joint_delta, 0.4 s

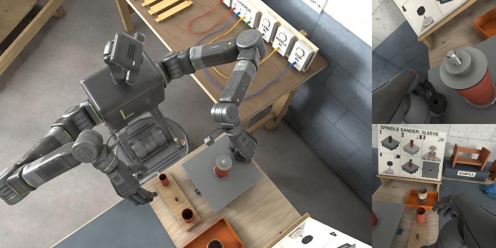R joints 137 51 -81 115 -87 82 -87, 455 -123 253, 12 48 -87, 97 -24 0, 74, tips 15 2 125, 21 91 126, 4 91 126, -13 92 121, -28 93 108. L joints 135 49 -109 113 78 -80 77, 520 213 90, 0 1 -100, -97 -23 0, 32, tips 15 -14 125, 15 -77 125, 7 -44 74, -10 -40 66, -22 -39 60. Torso joints 180. Base. Camera 717 -112 1099, -38 21 -90, 57 82 -5

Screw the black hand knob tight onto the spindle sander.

R501500500500500500500501t500499500i500500500m500500500r500500500l500500500 L506503502497508503484474t501479496i503522495m500500498r500500498l501500498 B500500500
